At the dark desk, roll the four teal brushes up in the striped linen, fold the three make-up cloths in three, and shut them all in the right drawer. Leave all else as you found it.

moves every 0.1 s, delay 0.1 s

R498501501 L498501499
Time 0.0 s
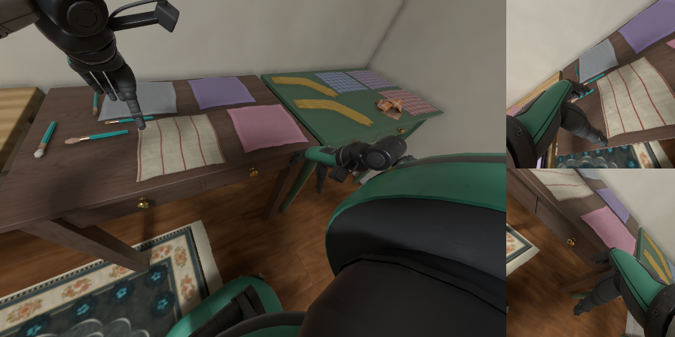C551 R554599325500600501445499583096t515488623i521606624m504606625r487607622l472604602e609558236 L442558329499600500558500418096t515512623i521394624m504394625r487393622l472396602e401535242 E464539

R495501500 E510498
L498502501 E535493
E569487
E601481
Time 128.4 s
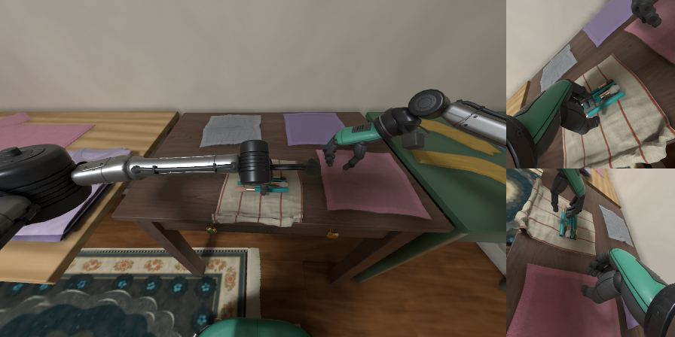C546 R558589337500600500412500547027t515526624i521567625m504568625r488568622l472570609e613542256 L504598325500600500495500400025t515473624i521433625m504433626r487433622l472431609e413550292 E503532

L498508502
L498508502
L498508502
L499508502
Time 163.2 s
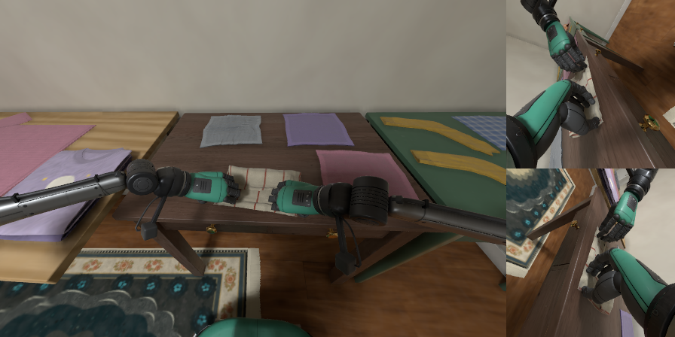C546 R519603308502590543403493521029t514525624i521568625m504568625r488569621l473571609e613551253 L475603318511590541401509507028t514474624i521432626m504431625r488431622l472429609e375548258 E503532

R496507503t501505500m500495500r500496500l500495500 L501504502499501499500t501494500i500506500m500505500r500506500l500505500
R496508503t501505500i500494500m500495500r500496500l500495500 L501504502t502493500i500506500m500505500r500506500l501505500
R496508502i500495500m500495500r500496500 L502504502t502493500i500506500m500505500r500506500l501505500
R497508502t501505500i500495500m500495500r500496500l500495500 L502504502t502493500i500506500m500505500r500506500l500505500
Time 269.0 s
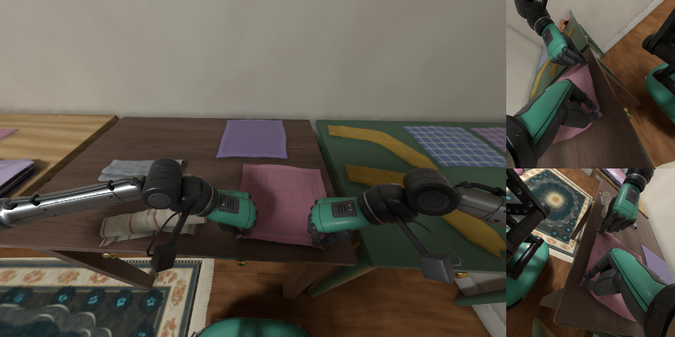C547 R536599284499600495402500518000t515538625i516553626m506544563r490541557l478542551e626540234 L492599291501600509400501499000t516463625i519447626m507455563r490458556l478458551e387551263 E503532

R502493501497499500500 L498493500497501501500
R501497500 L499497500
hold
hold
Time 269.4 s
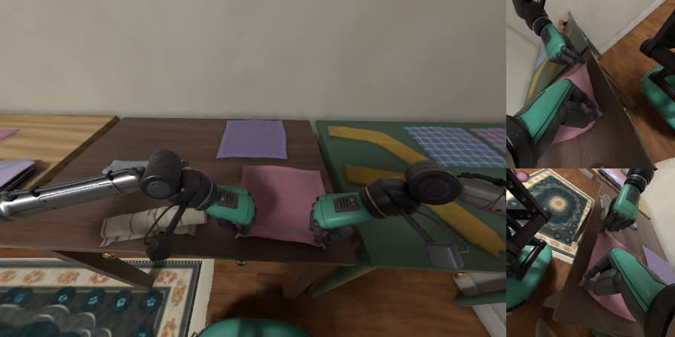C547 R536598284500600491401501517000t515538625i516553626m506545563r490543556l478542551e626539235 L491597291500600506400500500000t516463625i519447626m507455563r490457556l478458551e388550264 E503532

hold
R501498499499500500500 L500498499498500500500
R501496498498499500500 L500496497497500500500
R501493496497499500500 L500494495495500500500
R501492495496498501500 L500493494494501500500
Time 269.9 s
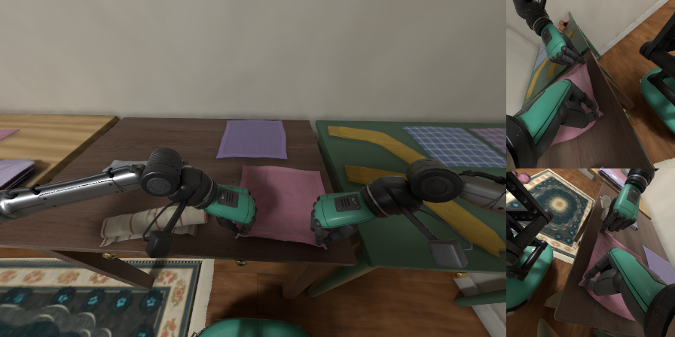C547 R537597283500599490401501516000t515538625i516553626m506545563r490543556l478542551e626538235 L491596290500600503400500500000t516463625i519447626m507455563r490457556l478458551e388550264 E503532

R501491495495498501500 L499492493493501500500
R501491495494498501500 L500492493492501501500
R501491494494498500500 L500492493492500501500
R501491494494498500500 L500492493492500501500
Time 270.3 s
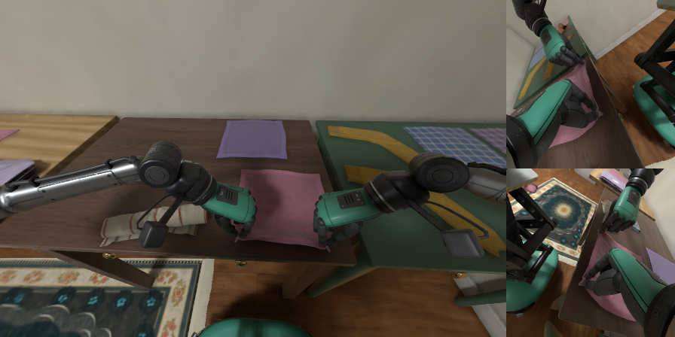C547 R537593281499598483401501514000t515538625i516553626m506545563r490543556l478542551e626538235 L491593287500600493400500501000t516463625i519447626m507455563r490457556l478458551e388549265 E503532

R501491495494499501500 L499492493492501500500
R501492495494499501500 L500492493492501500500
R501493495495498501500 L500493493492501501500
R501493494495498501500 L500493493492501501500
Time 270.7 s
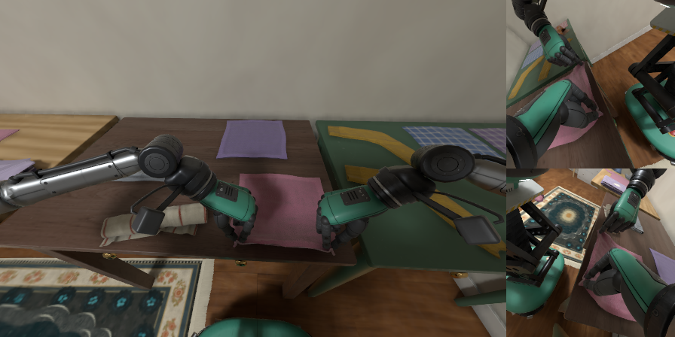C547 R538590279499597475401502512000t515538625i516554626m506545563r490543556l478542551e626538236 L491590284500598482400500501000t516463625i519447626m507455563r490457556l478458551e389549266 E503532

R501493494494498501500 L500494493492501500500
R501494494494498501500 L500494493492500500500
R500494495494498501500 L500495493492500501500
R500494495494499501500 L499495493492501501500e502497503
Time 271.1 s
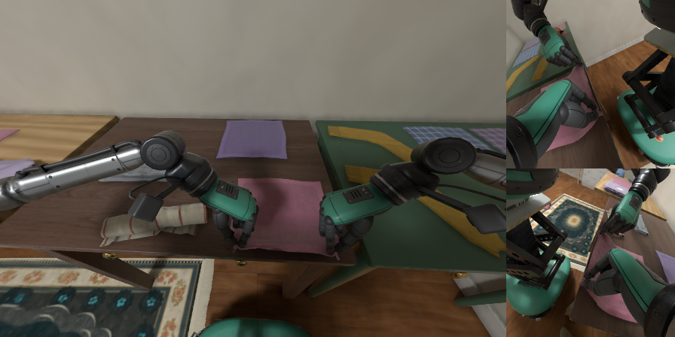C547 R538587276498595467400501509000t515538625i516554626m506545563r490543556l478542551e626538237 L491587281499596471400500502000t516463625i519447626m507455563r490457556l478458551e390549267 E503532

R501495495495499500500 L500496494492501500500
R501496495496499500500 L500496495493501500500
R500497496496499500500 L500497495495500500500
L499498497497500500500
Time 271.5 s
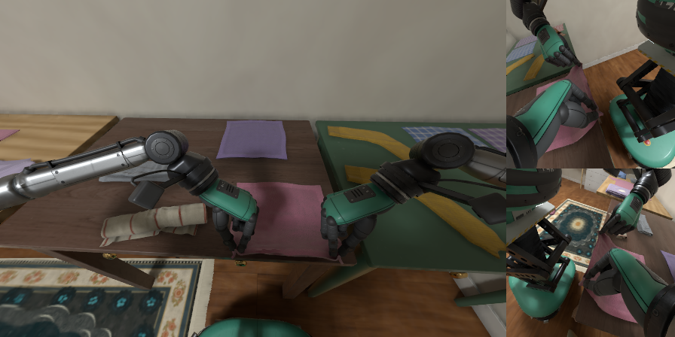C547 R538585274498592461400501507000t515538625i516554626m506545563r490543556l478542551e626538238 L491586278498592461400500503000t516463625i519447626m507455563r490457556l478458551e391549269 E503532

R500499499499499500500
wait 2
L500500499
hold
R501501502499500500500 L500500501499500500500
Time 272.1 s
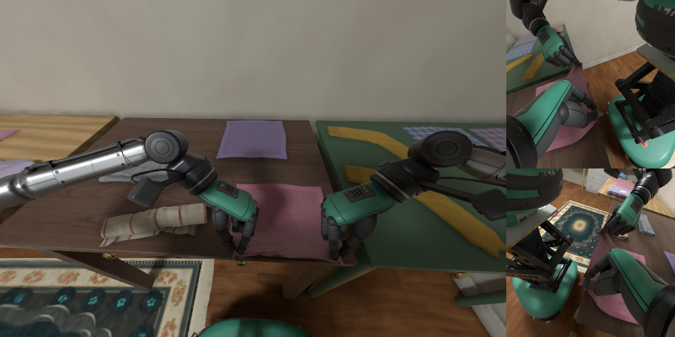C547 R538585274498591460400501506000t515538625i516554626m506545563r490543556l478542551e625538238 L491586277499592460400500503000t516463625i519447626m507455563r490457556l478458551e391549268 E503532

R501502505498500500500 L500502505498500501500
R501504510497500500500 L500504509497500501500
R501504514495500500500 L500505513495500500500
R501503517494500501500 L501503516494500500500
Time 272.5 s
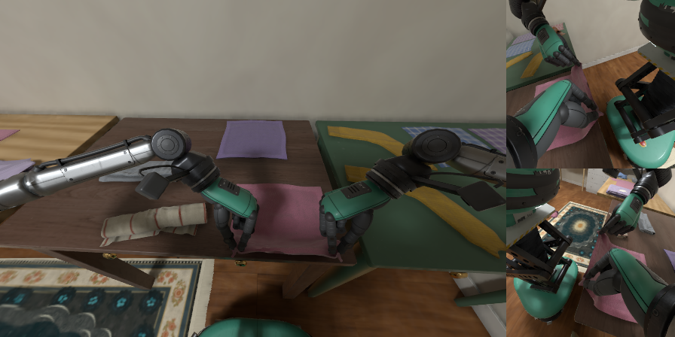C547 R538586276498590457400501506000t515538625i516554626m506545563r490543556l478542551e625539240 L491587280498590457400499503000t516463625i519447626m507455563r490457556l478458551e392550270 E503532

R502501519494500501500 L501501519494500500500
R502499520494500500500 L501499520494500501500
R502498520493500500500 L500497520493500501500
R501497520493500500500 L501497520493501500500
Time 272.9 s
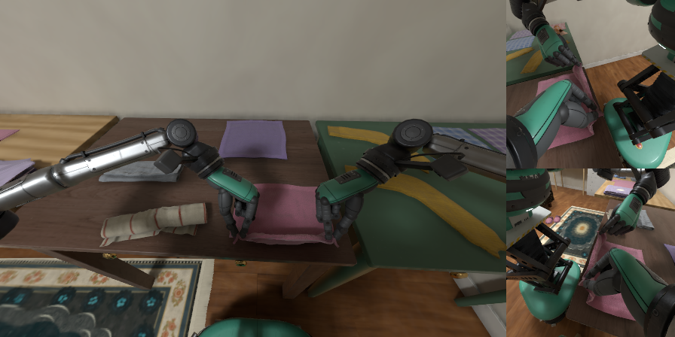C547 R539586284498586449400501506000t515538625i516554626m506545563r490543556l478542551e622541247 L492587287498586449400499503000t516462625i519447626m507455563r490457556l478458551e396552273 E503532

R501498519493500500500e490501519 L501499519493500500500
R501500519493500500500e490501518 L501501518493500501500
R502503518493500501500e489503517 L500503518493500501500
R502504517494500501500 L500504517494500500500
